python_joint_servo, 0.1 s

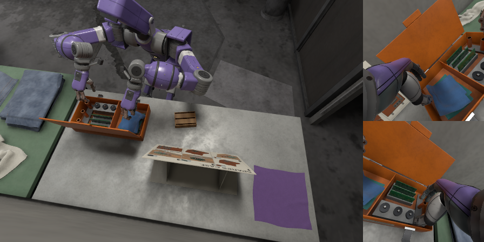R joints 134 42 -70 114 -109 99 -113, 532 -111 152, 0 0 -100, 100 1 0, 50, tips 15 15 124, 24 79 125, 6 79 125, -10 41 66. L joints 139 47 -76 115 75 -93 64, 532 132 152, 0 0 -100, -100 3 0, 50, tips 15 -15 124, 24 -79 125, 6 -79 125, -10 -40 66. Torso joints 274. Base. Camera 878 532 955, -43 -17 -89, -38 92 1
right.servo_j([2.340, 0.728, -1.215, 1.994, -1.904, 1.721, -1.974])
right.gripper.move(0.050)
right.move_thumb(0.015, 0.015, 0.124)
right.move_index(0.024, 0.079, 0.125)
right.move_middle(0.006, 0.079, 0.125)
right.move_ring(-0.010, 0.041, 0.066)
left.servo_j([2.425, 0.816, -1.323, 2.002, 1.302, -1.617, 1.119])
left.gripper.move(0.050)
left.move_thumb(0.015, -0.015, 0.124)
left.move_index(0.024, -0.079, 0.125)
left.move_middle(0.006, -0.079, 0.125)
left.move_ring(-0.010, -0.040, 0.066)
torso.move(0.274)
base.move(0.000, 0.000, 0.000)

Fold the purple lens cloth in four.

right.servo_j([2.342, 0.716, -1.218, 1.990, -1.908, 1.728, -1.959])
right.move_thumb(0.015, 0.014, 0.124)
right.move_index(0.024, 0.080, 0.125)
right.move_ring(-0.010, 0.040, 0.066)
left.servo_j([2.427, 0.811, -1.323, 2.004, 1.298, -1.629, 1.147])
left.move_thumb(0.015, -0.014, 0.124)
